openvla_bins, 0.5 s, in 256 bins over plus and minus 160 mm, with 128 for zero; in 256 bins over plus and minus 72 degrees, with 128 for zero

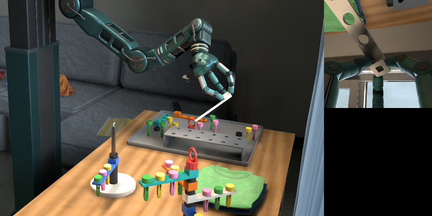R 210 -51 1560, 57 82 -11, 77 -48 43, 27, tips 0 -21 152, 19 11 152, -19 11 152. Base. Camera 702, 5 -95 -32

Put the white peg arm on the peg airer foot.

92 142 82 144 181 104 21 127 128 128 129 129 128 127 128 129 128 128 128
